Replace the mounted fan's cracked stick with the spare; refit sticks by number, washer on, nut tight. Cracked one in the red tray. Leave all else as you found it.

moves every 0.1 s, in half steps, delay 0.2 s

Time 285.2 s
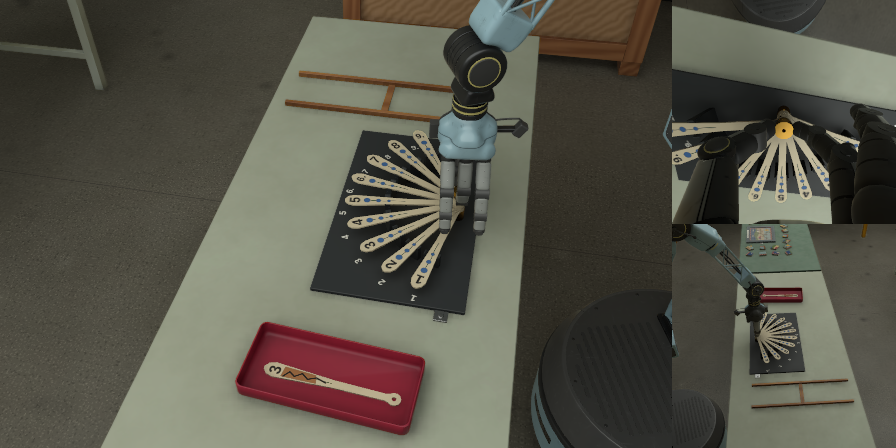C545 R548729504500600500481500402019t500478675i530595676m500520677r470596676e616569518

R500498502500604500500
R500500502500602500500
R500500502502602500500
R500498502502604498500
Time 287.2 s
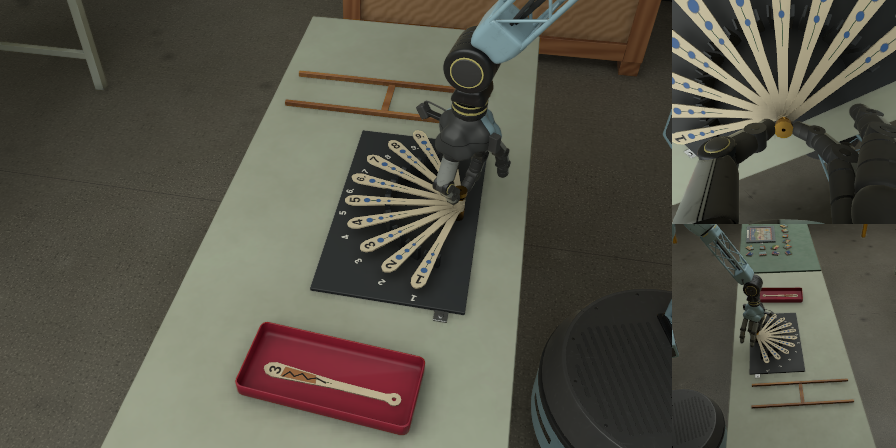C545 R548729504500600500575500566019t500477676i530594676m500519677r470594676e615571476

R500498502500574502500
R500498502500548500500
hold
hold
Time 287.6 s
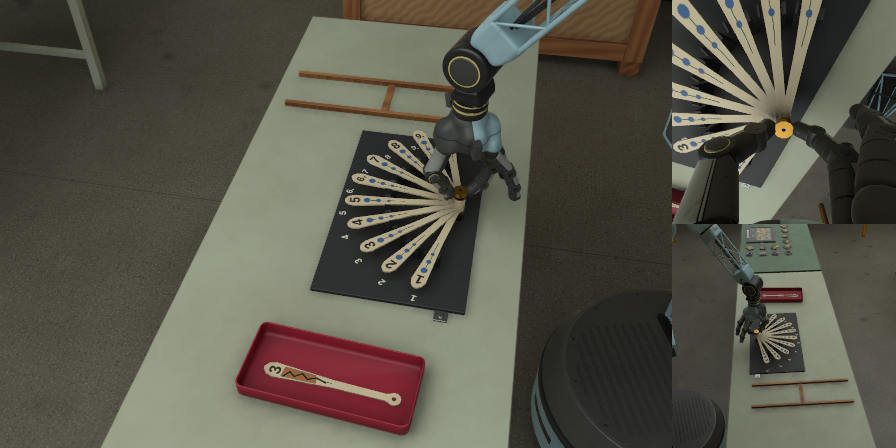C545 R548729504500600500599500511019t500478676i530594676m500520677r470594676e615574467

hold
R500496500502500500500t500509497m500486495
Rt500501500m500499500
Rt500499500m500501500
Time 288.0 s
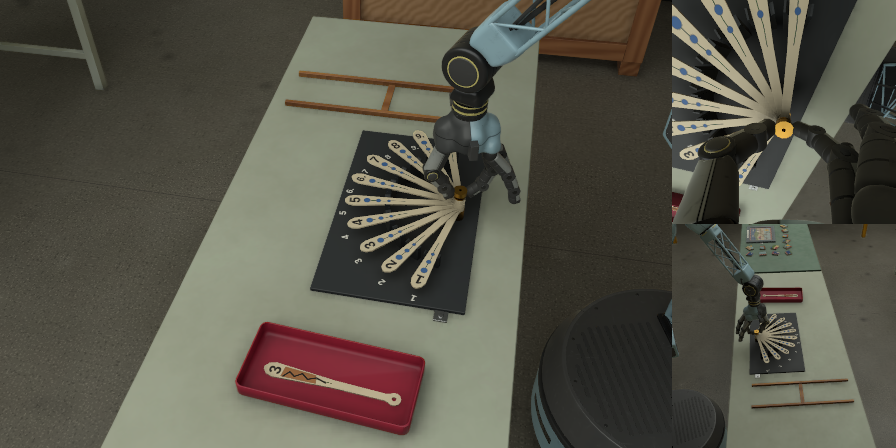C545 R548729504500600500600500506019t500478676i530594676m500520678r470594676e615574465

R500496502500496500500
R500498500498478500500t500499499m500500499
R502500500498454500500i500502499m500500499r500502499
R502500502500428500500t500495500i500504498m500503500r500504498
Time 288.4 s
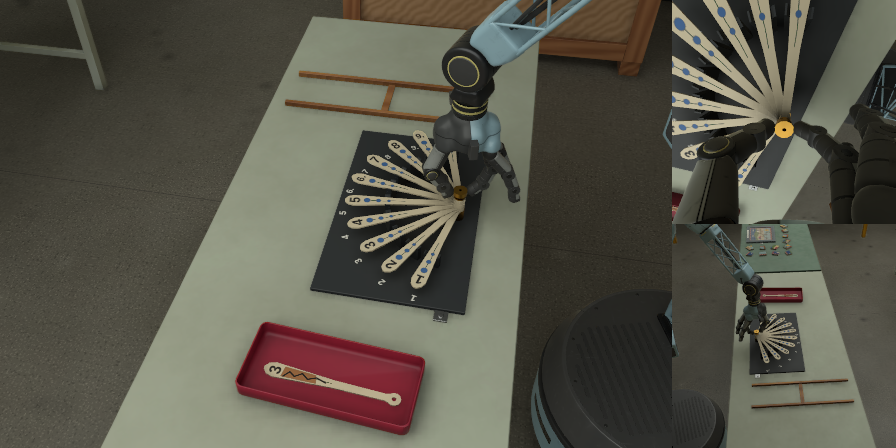C545 R548729504500600500600500508023t500476676i530594676m500522678r470594676e615574465

R500500500500408500500t500495500m500504500
R500500498500400498500t500496500m500503500
R500500500500398498500t500499500i500511494r500510495
R500500500498398500500i500516491r500517490
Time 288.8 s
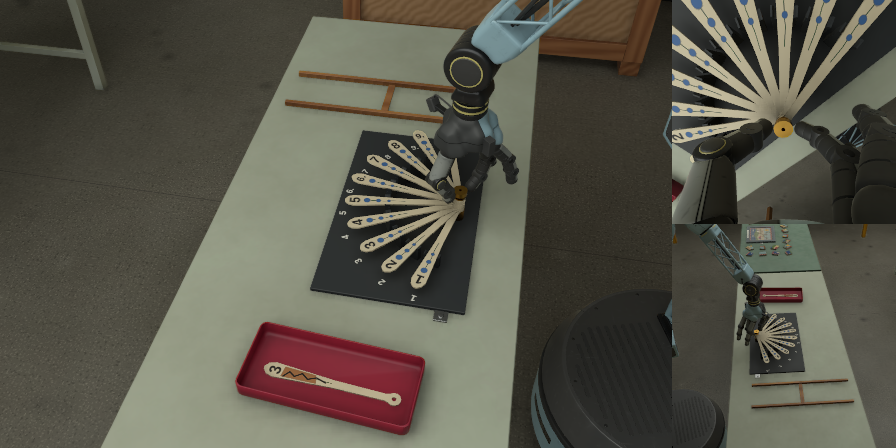C545 R548729504500600500580500560030t500472676i530598675m500525678r470597674e615572472

R500500500498398500500i500516490r500515491
R500500502498400500500i500514490r500515490
R500500500498400500500i500511491r500511492
R502500500498398500500i500508494r500509494
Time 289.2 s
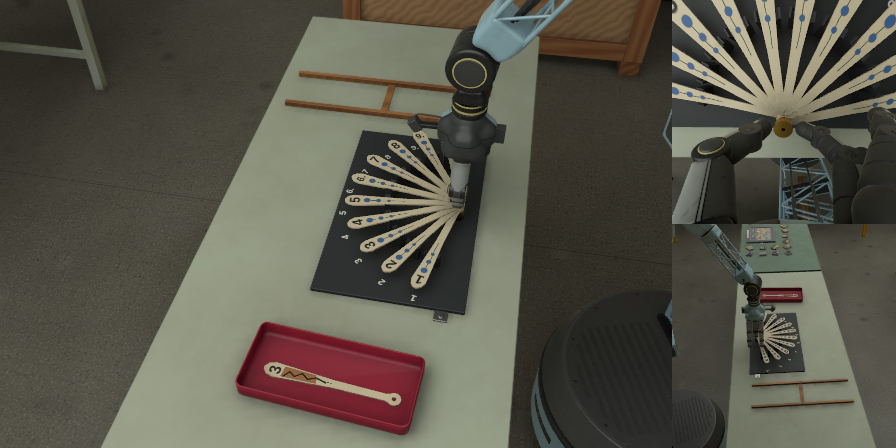C545 R548729504500600501517499598032t500471676i530614665m500526678r470613665e616569482

R500498500498398500500i500505496
R500498500500400500500
R500500500500400500500r500501499
R500500500498398500500i500503497
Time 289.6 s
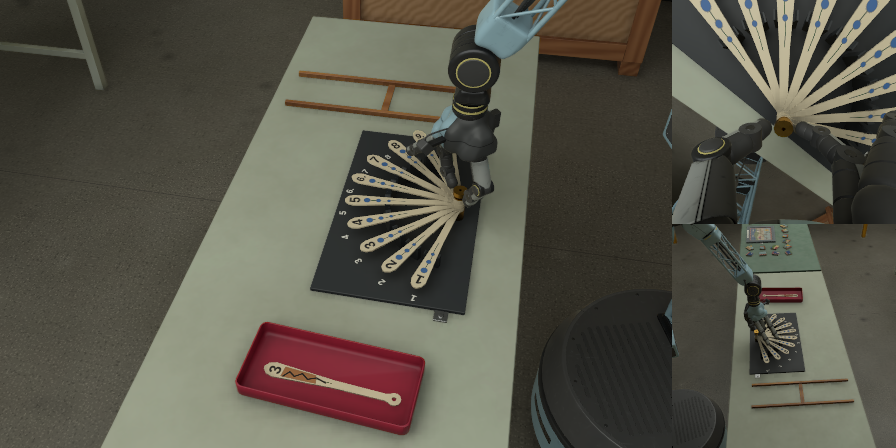C545 R548729504500600500446500584032t500471676i530624658m500526678r470624657e616568491

R500500502498398498500
R500500502498400500500
R500500500498400500500
R500500500498398500500
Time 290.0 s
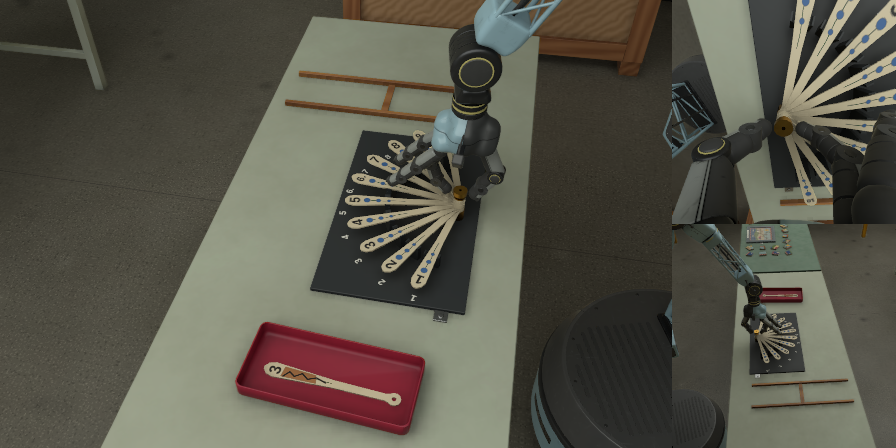C545 R548729504500600500403500525032t500471676i530622659m500526678r470625657e616567499

R500500500500398500500
R500502500500400500500
R502500500498400500500
R500500500498398500500
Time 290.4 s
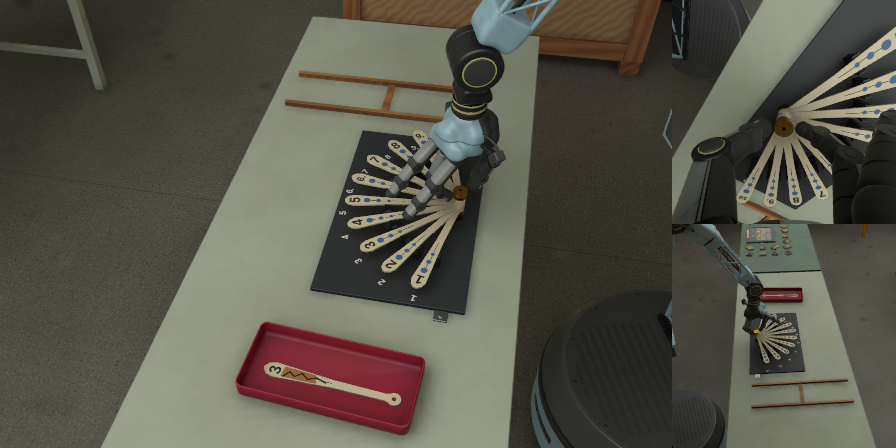C545 R548729504500600500412500452032t500471676i530622659m500526678r470625657e616567507

R500500500498398500500
R500500500500400500500
R500500502500400500500
R502500500498398500500
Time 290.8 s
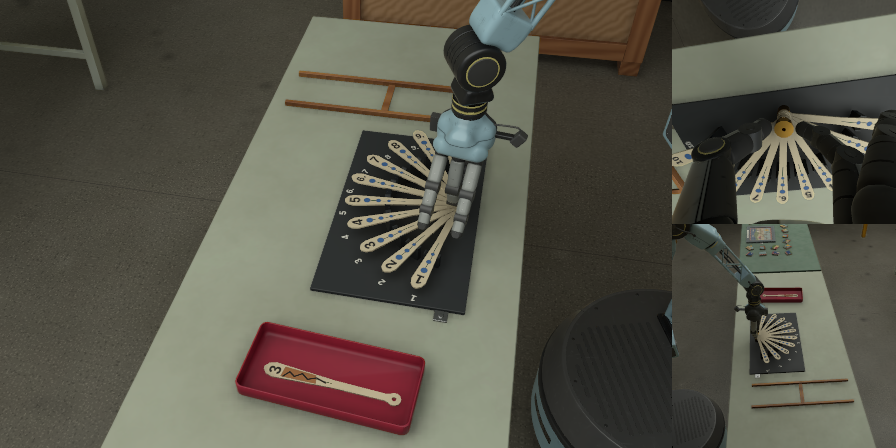C545 R548729504500600500468500405032t500471676i530622659m500526678r470625657e616568515

R500500500498398500500
R500500500498400500500
R500500500498400500500
R500500500498398500500
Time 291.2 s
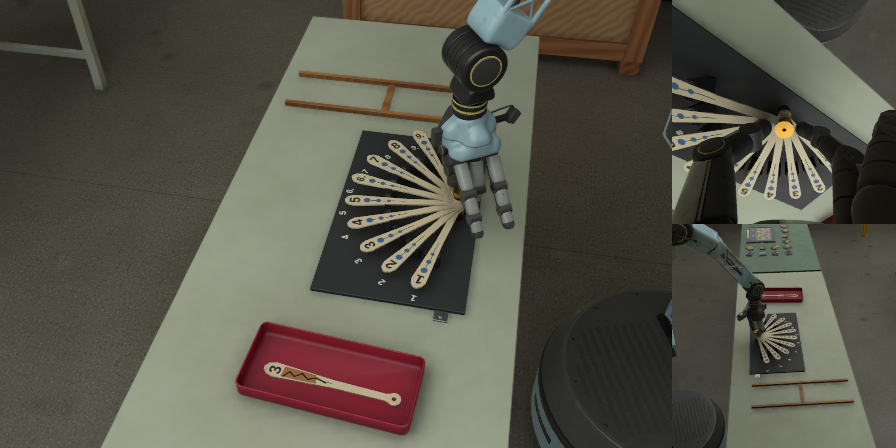C545 R548729504500600500541500409032t500471676i530622659m500526678r470625657e616570524

R500500500500398502500
R500500500500400502500
R502500500498410500500
R500500502498428500500
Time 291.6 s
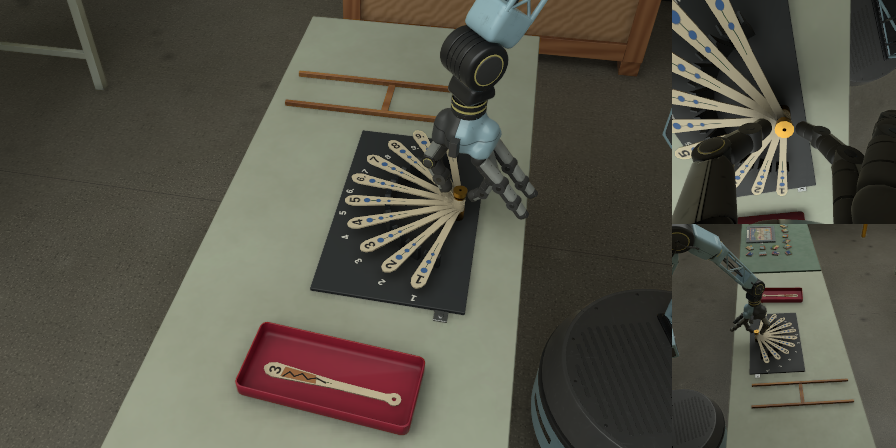C545 R548729504500600500592500461032t500471676i530622659m500526678r470625657e616572533

R500500502500454500500
R500500498500480500500
hold
hold
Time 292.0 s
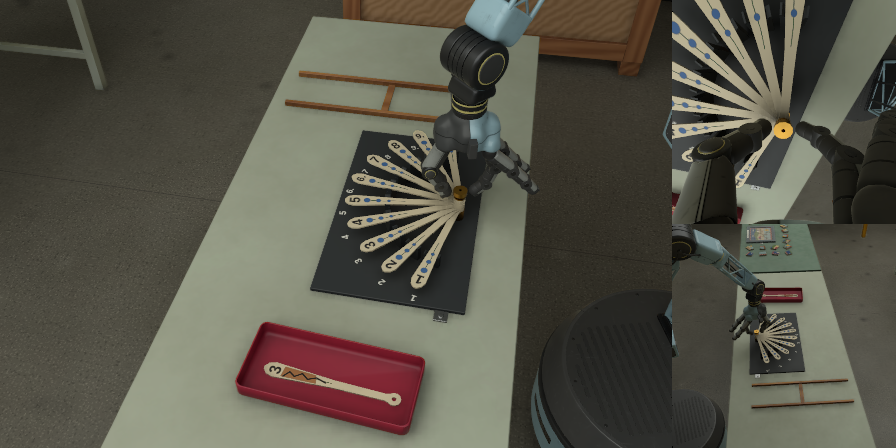C545 R548729504500600500600499506032t500471676i530622659m500526678r470625657e616575541

hold
hold
Rt500503500i500502498m500497500
Rt500505500m500496500
R502502500m500496500
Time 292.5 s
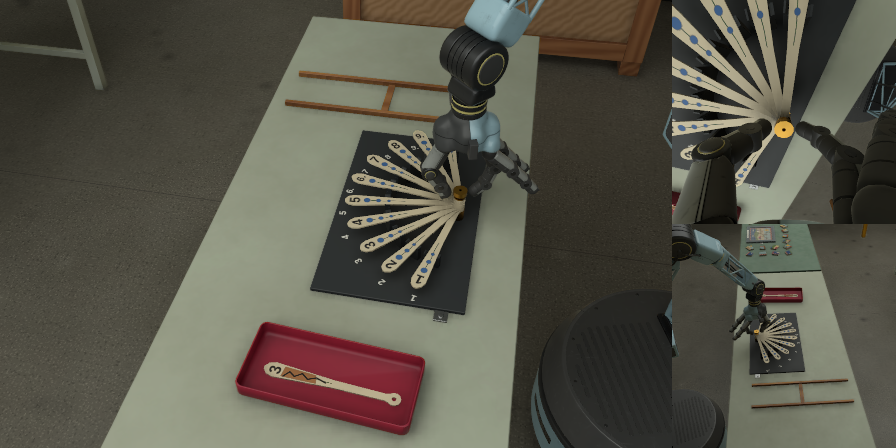C545 R548729504500600500600500506031t500471676i530622659m500526678r470625657e616575541

Rt500505500m500496500
R500500500t500505500m500496500
Rt500499500m500496500
Rt500504498m500495498r500499501
Rt500511496i500499500m500484494r500494505
